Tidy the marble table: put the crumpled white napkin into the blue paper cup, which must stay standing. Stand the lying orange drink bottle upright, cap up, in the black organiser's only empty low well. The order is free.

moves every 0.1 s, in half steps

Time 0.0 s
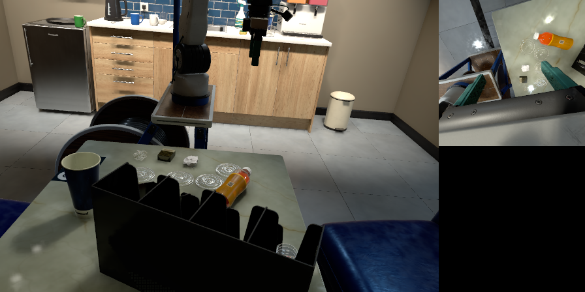C527 R530554515500600500499500400110

R500500500500500500463
R496506499500504500500
R487514496500512500500
R472530493500528500500
R455548489500542500500
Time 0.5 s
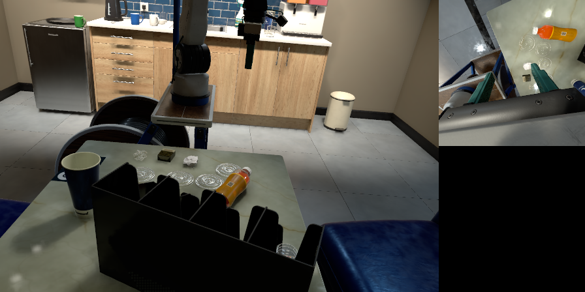C527 R525559514500600500483500401073

R444564485500554500500
R437572482500560500500
R433578483500562500500
R433580483500562500500
R435584482500562502500
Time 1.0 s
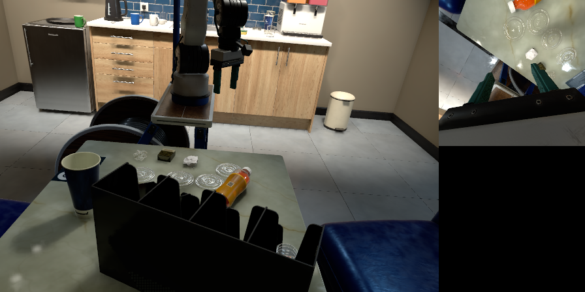C527 R508580508501600500432501427073

R436586484500562502500
R438590484498560500500
R440596484498558500500
R442602485500554502500
R446608486500550502500
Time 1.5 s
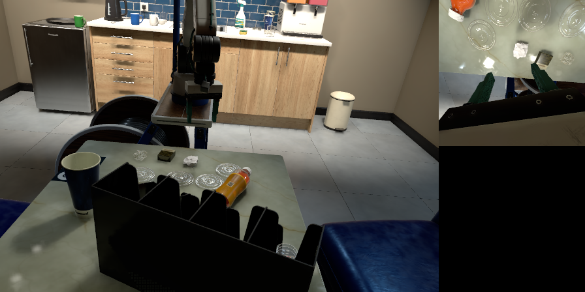C527 R491607504500600501403500474073

R459606490498540500500
R472596493498526500500
R485572497500514500500
R493542497500506500500
R498518498
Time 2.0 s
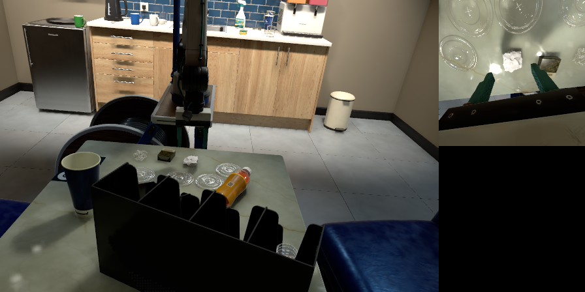C527 R486627502500600500400500493073

R500506500
hold
hold
R500512500
R500528500
R498544500
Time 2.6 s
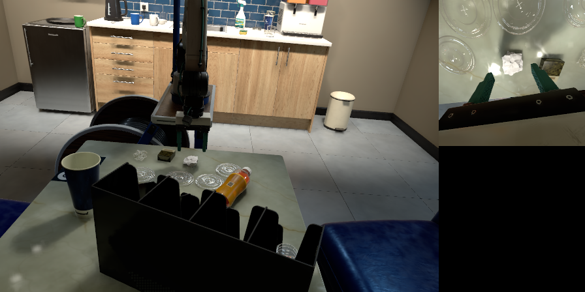C527 R486632502500600500400500492073

R498554500
R498550500
R500536500
R500522500
R500512500
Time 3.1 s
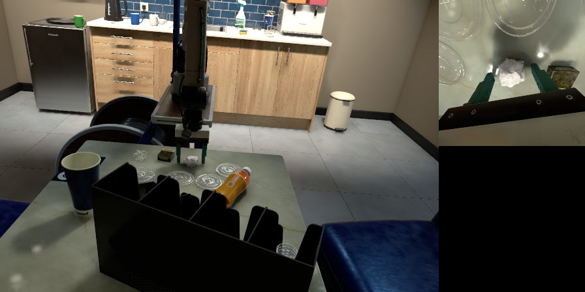C527 R485642502500600500400500492073

hold
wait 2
R500502500500500500460
R500502500500500500460
R500502500500500500460
hold
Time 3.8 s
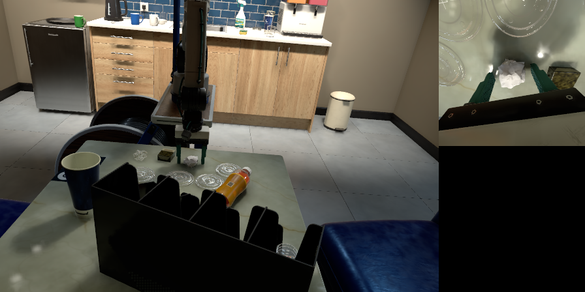C527 R485643502500600500400500492056

R498500500500500500460
R498498500500500500490
R500500502500500500490
R500498500500500500490
R500488500500502500500
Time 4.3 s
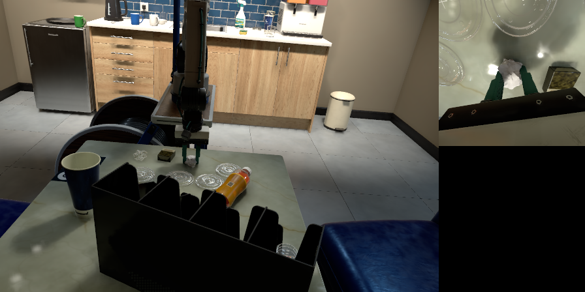C527 R485642502500600500400500492024

R498474498500502500490
R495448493500504500490
R486420482500508500490
R471404467500514500492
R458400451500518500492
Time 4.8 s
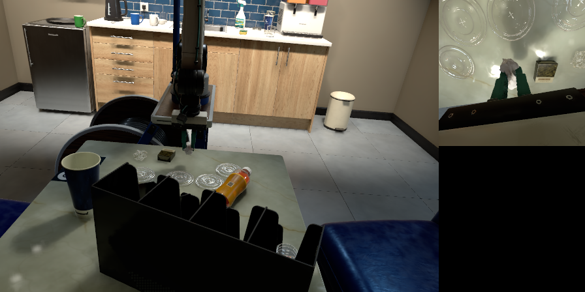C527 R482626498500600500400500499016

R444408436500522500492
R436420425500524500492
R429434418500524500495
R426442415500524502495
R423450413500524502495
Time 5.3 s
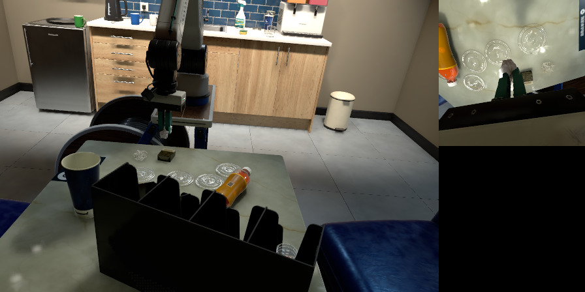C527 R464604477500600500402500521007

R423456411500524500500
R423462409500524500500
R422466408500524500500
R420472408498522500500
R421478410498522502500
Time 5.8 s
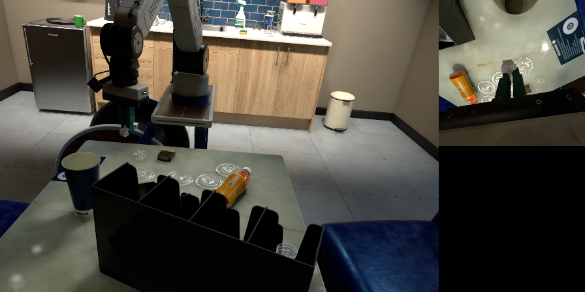C527 R443594451501600500410501543006

R421488410500522502500
R425498411500522500500
R436512427498516500500
R452522444498510500500
R471522465498508500500
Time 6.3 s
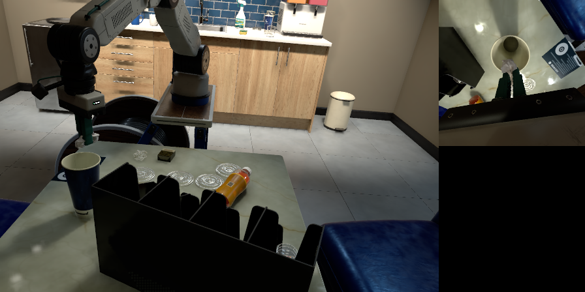C527 R424594430500600500418500558006

R486514482
R495506495
hold
hold
hold
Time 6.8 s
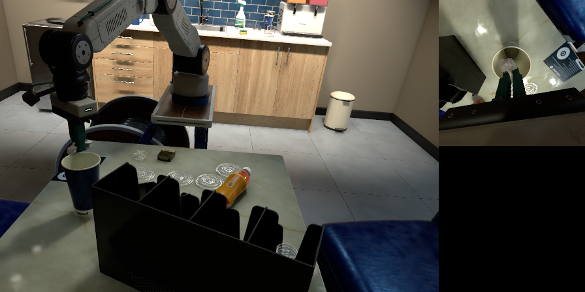C527 R423597428500600500419500559006

R502512500
R502530500
R500558500
R500578502
R500576502500500500490
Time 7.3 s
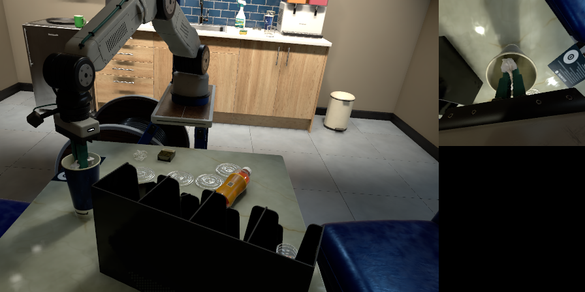C527 R423611428500600500419500559006

R500558500
R500538500
R500518500
R500504500
hold
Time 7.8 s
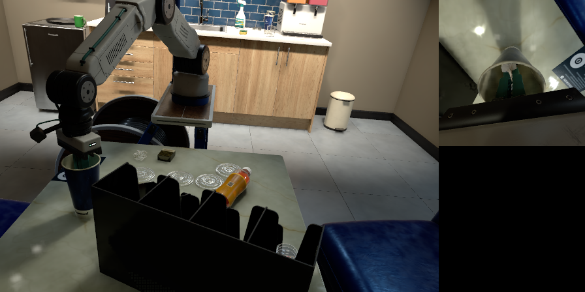C527 R423618428500600500419500559004

hold
hold
hold
R500500500500500500535
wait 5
R500496500
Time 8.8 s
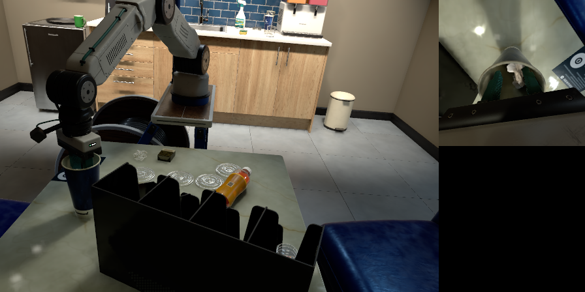C527 R423618428500600500419500559039

R500488500
R500470500500504500500
R500444500500508500500
R500424500500512500500
R500414502500514500500
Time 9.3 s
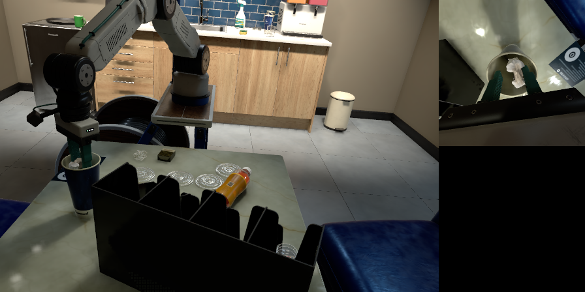C527 R423606428500600500423500564039

R500424502500512500500
R500448500500508500500
R500474500502504500500
hold
hold
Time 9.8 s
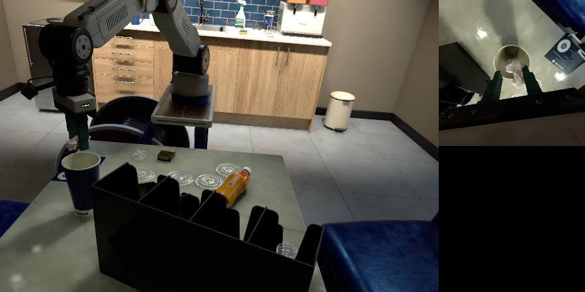C527 R423594428500600500427500569039

R500500500
hold
hold
hold
hold
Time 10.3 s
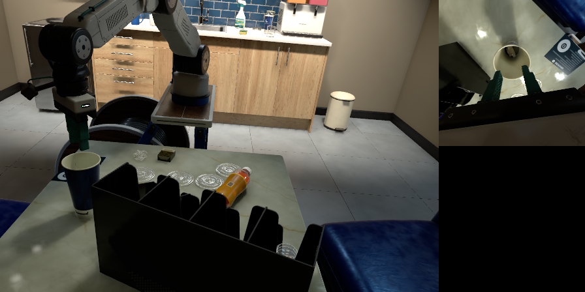C527 R423594428500600500427500569039

R511500504498500500540
R529500511496498503540
R555500522493496505540
R577502529489496506540
R593504536485494507540
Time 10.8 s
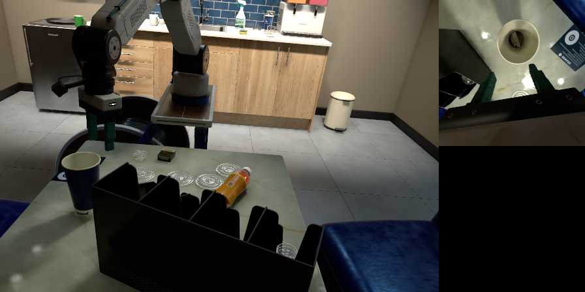C527 R437595433496600493425502566079

R604508542484492509518
R611508545484492509500
R611512545484492509500
R611516545484492509500
R611518547484492511500
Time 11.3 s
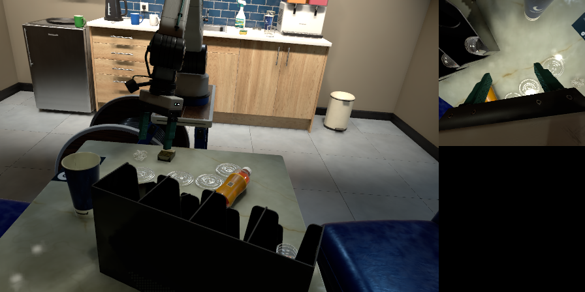C527 R467598446488596476420505560083

R611518547484492511500
R611520547482492512500
R607522546482492512500
R605524544484492511500
R602528543484492513500
